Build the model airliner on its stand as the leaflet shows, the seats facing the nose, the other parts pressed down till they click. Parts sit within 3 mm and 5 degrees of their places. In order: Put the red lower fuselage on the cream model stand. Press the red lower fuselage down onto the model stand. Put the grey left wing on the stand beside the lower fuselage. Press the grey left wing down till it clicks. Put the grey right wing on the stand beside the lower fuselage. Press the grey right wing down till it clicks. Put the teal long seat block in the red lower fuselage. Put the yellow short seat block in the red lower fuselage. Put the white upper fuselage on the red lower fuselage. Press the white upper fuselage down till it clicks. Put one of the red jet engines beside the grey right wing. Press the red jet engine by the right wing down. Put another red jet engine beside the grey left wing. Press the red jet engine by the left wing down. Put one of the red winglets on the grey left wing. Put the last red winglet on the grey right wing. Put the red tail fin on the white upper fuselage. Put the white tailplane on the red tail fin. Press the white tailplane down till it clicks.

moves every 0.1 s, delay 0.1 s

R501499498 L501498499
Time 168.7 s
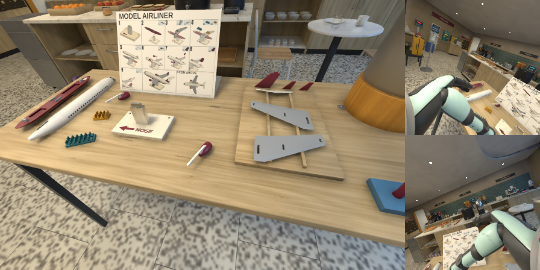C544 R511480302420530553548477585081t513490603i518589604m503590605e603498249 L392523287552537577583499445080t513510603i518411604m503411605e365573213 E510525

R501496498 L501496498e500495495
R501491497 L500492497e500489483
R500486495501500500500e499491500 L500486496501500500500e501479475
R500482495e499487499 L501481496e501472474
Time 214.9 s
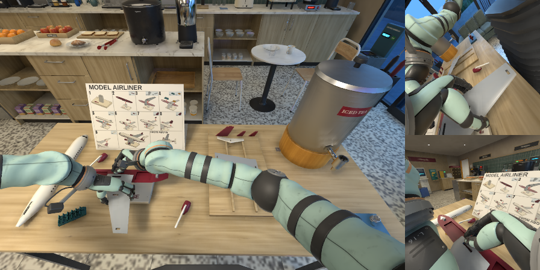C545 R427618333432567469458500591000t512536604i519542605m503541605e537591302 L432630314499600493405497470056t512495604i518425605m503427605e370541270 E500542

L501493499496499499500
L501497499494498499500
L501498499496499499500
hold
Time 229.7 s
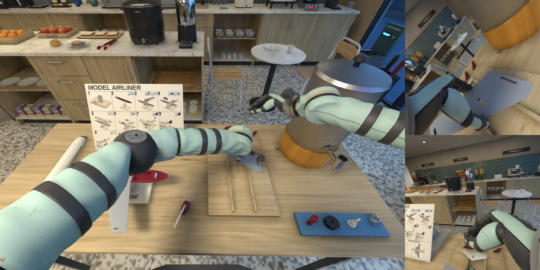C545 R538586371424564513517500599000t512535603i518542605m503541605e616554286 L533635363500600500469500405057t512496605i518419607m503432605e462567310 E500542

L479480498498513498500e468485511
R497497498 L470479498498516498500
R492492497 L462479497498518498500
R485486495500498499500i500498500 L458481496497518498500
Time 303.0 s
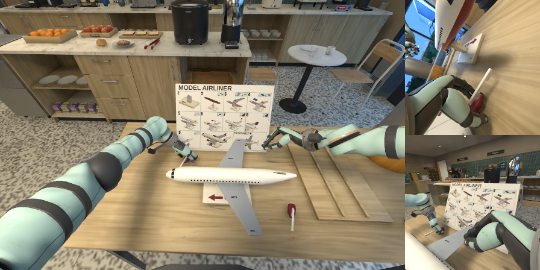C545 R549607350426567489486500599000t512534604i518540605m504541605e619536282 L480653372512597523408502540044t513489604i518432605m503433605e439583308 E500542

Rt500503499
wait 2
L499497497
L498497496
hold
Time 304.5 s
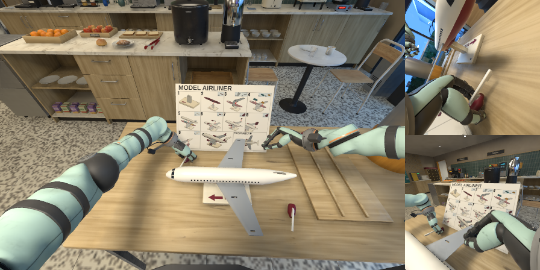C545 R549607350426567489486500599000t512534604i519540605m504541605e619536282 L479653371512597523408502540030t513483604i518439605m503440605e437584308 E500542

Lt500496500i500505500m500505500
Lt500496500i500505500m500505500
Lt500499500i500501500m500501500
Lt500494499i500503499m500501499
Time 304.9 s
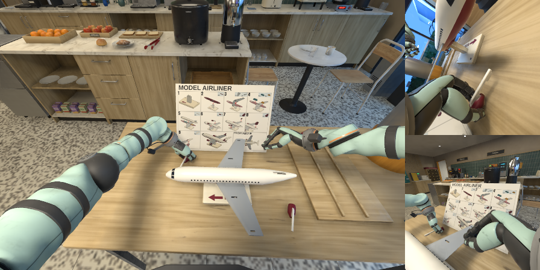C545 R549607350426567489486500599000t512534604i519540605m504541605e619536282 L479653371512597523408502540023t513480605i518444606m503445606e437584308 E500542

Lt501488497i500506498m500502498
Lt501486496i500508497m500504498
L500496498
L500494498t501487497i499509498m500506499
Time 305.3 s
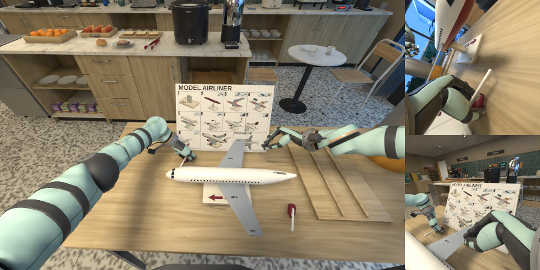C545 R549607350426567489486500599000t512534604i519540605m504541605e619536282 L479653371512597523408502540021t513478604i518445605m503444605e437584308 E500542

L499492498i499509498
L499490497
L499485498
L498481498
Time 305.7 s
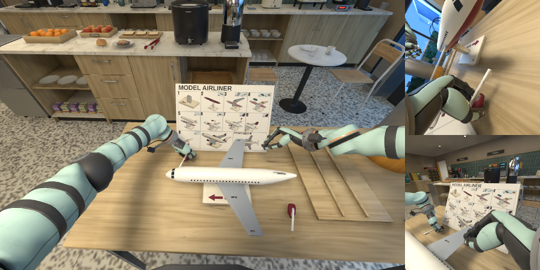C545 R549607350426567489486500599000t512534604i519540605m504541605e619536282 L480649371511597523408501540021t513479605i517445605m503445605e432583308 E500542

L498479498
L499478498e488490503
L500479498e491489503
L499483498
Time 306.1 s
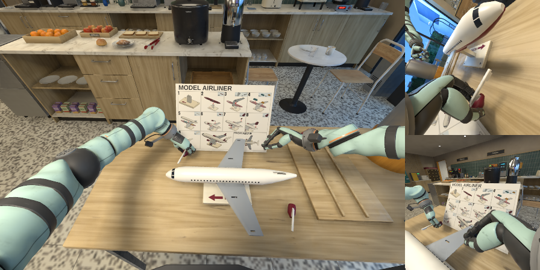C545 R549607350426567489486500599000t512534604i519541605m504541605e619536282 L480640371511597523408501540021t513479605i517445605m503445605e425579309 E500542

L499490498
hold
L499498499
hold
Rt501503499 Lt500486496
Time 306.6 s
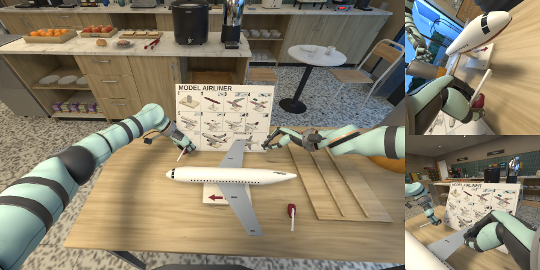C545 R549607350426567489486500599000t512534604i519541605m504541605e619537282 L480638371512597523408502540021t513479605i517445605m503445605e424578309 E500542

hold
hold
L499499499
hold
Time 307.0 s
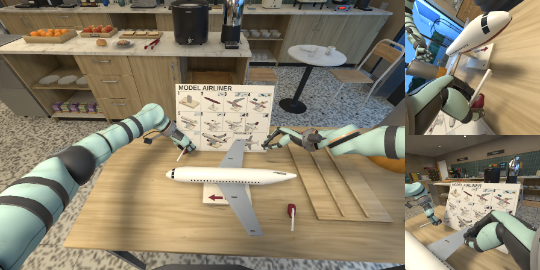C545 R549607350426567489486500599000t512534604i519541605m504541605e619537282 L479638371512597523408502540020t513478604i517445605m503445606e425579309 E500542

hold
hold
L501495498500495499500
L502493497500490499500
L503492496500486500500
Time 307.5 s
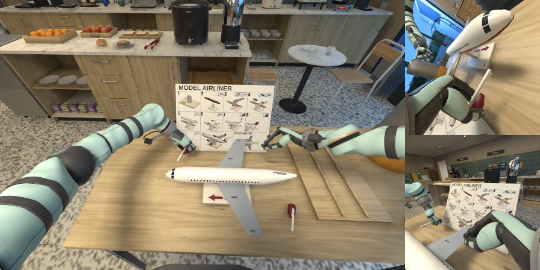C545 R549607350426567489486500599000t512534604i519541605m504541605e619537282 L480637371511597523406502535020t513478604i517445605m503445606e421579308 E500542

Ri499499499 L504490495500484500500
L506490493500483500500
L509490493500482500500
L510489493500482499500
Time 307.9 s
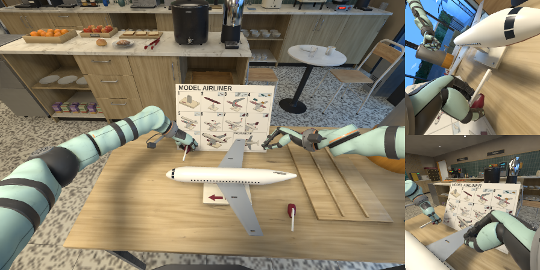C545 R549607350426567489486500599000t512534604i518540605m504541605e619537282 L482634370505597525401501514020t513478604i517445605m503445606e415577307 E500542

R499498499 L510490492500482499500e492485502
R498496499 L510491492500483500500
R497494500i500501500 L509491492500483500500
R494494500 L510491492500482499500
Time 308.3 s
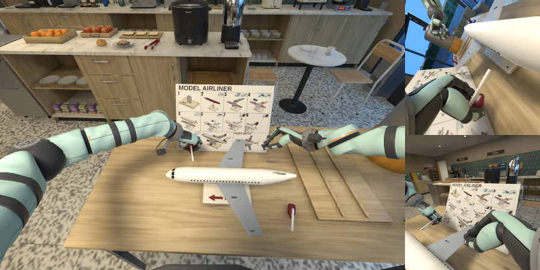C545 R549606350426567489486500599000t512534604i518540605m504541605e619536282 L487631367497597526402501483020t513478604i517445605m503445606e411569308 E500542

R491494501 L510491492500482499500
R488495502i501501500 L511492492500482500500
R487498502t500503499 L511492492500482500500
R486500502 L511493492500482500500
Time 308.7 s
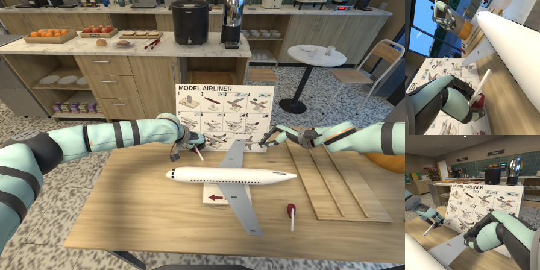C545 R545605351427567489486500599000t512534604i518540605m504541605e617536284 L492627364490597524410502456020t513478604i517445605m503445606e413568309 E500542

R486500502 L511493492500482500500
R487501502 L511493493501482500500
R487502502 L511494493501482500500
R487503501 L511494492500482499500
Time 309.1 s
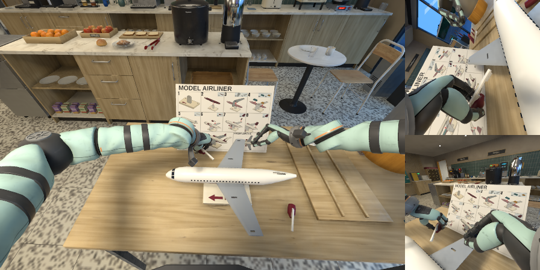C545 R539606352427567489486500599000t512534604i519540605m504541605e615538288 L497625361484596521425502434020t513478604i517445605m503445606e419570311 E500542

R487504501 L511494492500482499500
R487504501 L512496492501482500500
R488506501 L512497492501482501500
R489506501 L511498492500482500500e526502503
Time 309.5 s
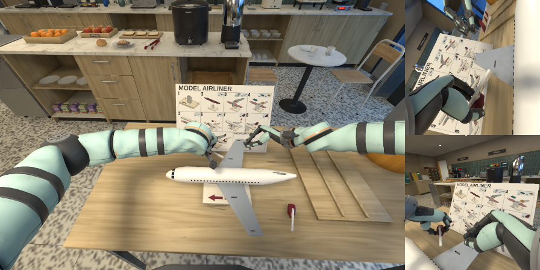C545 R535608353427567489486500599000t512534604i519540605m504541605e613541290 L501624358480597517444503417020t513478604i517445605m503445606e425572312 E500542

R490506500 L511500492500482500500
R492505499t500502499 L510503493500483500500
R493504498 L508505493500483500500
R495503498 L504506495500484501500
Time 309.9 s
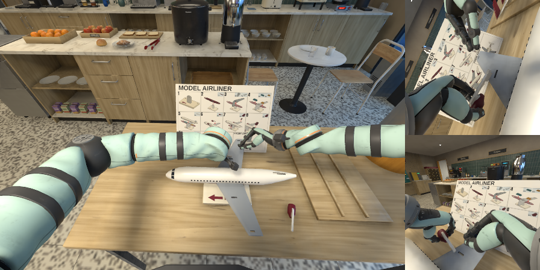C545 R531612354427567489486500599000t512534604i519540605m504541605e612545292 L506625355476597510468502405020t513478604i517445605m503445606e436574312 E500542

R496502499 L502506497500486501500
L501505499501489500500
L499503499501492500500
R499499499 L499501499500496500500
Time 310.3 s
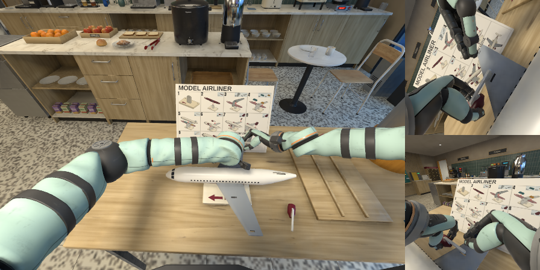C545 R529613354426567489486500599000t511533603i519540605m504541605e611547293 L508628354474596505491503400020t513478604i517445605m503445606e445577310 E500542

hold
hold
hold
R498501498t501503499 L499500498
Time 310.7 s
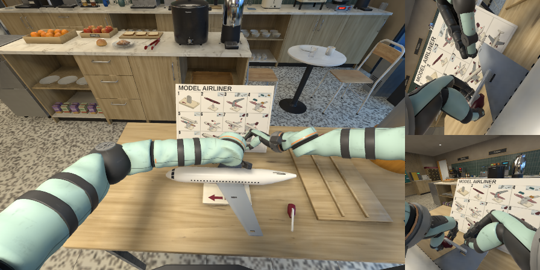C545 R529613354426567489486500599000t511533603i519540605m504541605e611548293 L508629354473596504493502400020t513478604i517445605m503445606e445577310 E500542

R497503498 L499502497500499499500
R496503498i500501500 L499503498
R496503498 L499502500
R496503498 L498501500
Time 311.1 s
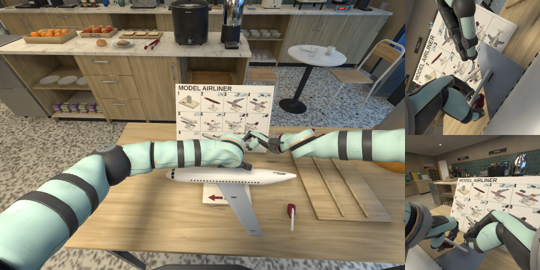C545 R528615354426567489486500599000t512534603i519540605m504541605e611549293 L508630354474597504494502400020t513478604i517445605m503445606e445578310 E500542

R496503499 L499500500
R496503499 L499501499
R496503498 L499502498
hold
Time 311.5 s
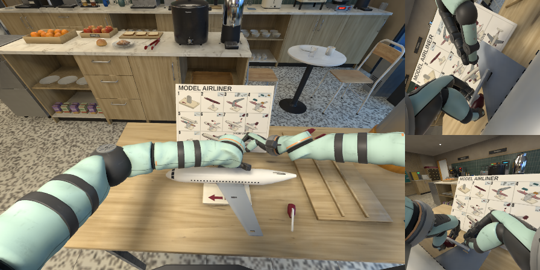C545 R527617353427567489486500599000t512534603i519540605m504541605e611552293 L508631354474597504494502400020t513478604i517445605m503445606e445579310 E500542

Lm501506497
R499499499
hold
L499498499
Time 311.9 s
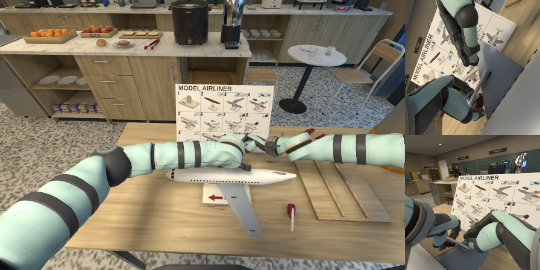C545 R527618353426567489486500599000t512534603i519540605m504541605e611553293 L508632354474597504494502400020t513478604i517445605m504445605e445579310 E500542

L499494499
L499491499500501501500
L499493498501501503500
L500496498503501505500
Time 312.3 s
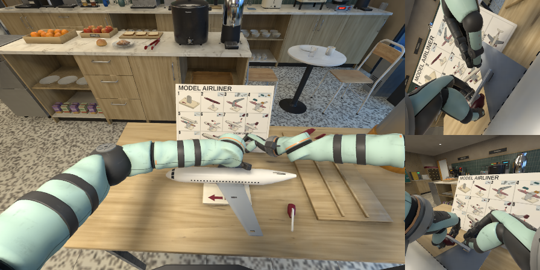C545 R527618353426567489486500599000t512534603i519540605m504541605e611553293 L508629354472596505493503400020t513478604i517445605m504445605e446578310 E500542

L500498498502501504500
L500499499501501502500
L499499499
Ri500502500
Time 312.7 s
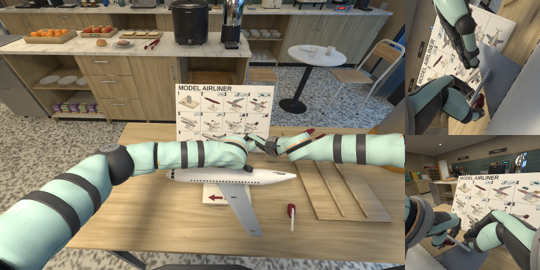C545 R527618353426567489486500599000t512534603i519540605m504541605e611553293 L508629354468595507492505400020t513478604i517445605m504445605e447578310 E500542

Rt500502499
hold
L498498498499499498500
L498498498497498495500
L498500498497499495500
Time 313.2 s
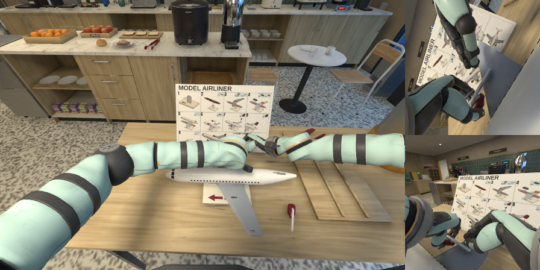C545 R527618353426567489486500599000t511533603i518540605m504541605e611553293 L508629354469595506492504400020t513478604i517445605m504445605e447578310 E500542

R498498499 L499501499
L499501501e501497501
L499501501
L499501500
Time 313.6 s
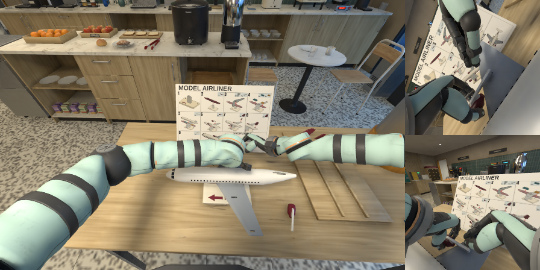C545 R527618353427567489486500599000t511533603i518540605m504541605e611553293 L508630354473596503493502400020t513478604i517445605m504445605e446578310 E500542

L499501499
L499501498
hold
hold
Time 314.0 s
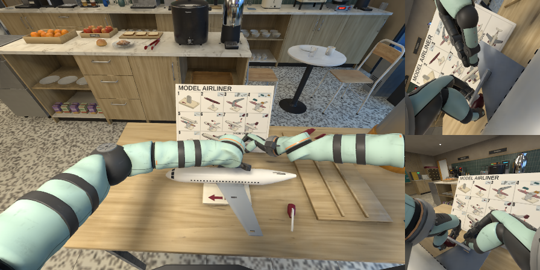C545 R527618353426567489486500599000t511533603i518540605m504541605e611553294 L508632354474596503493502400020t513478604i517445605m504445605e446578310 E500542

Rt501503499 Lt502486497
hold
R495503498i500501500
R488510497
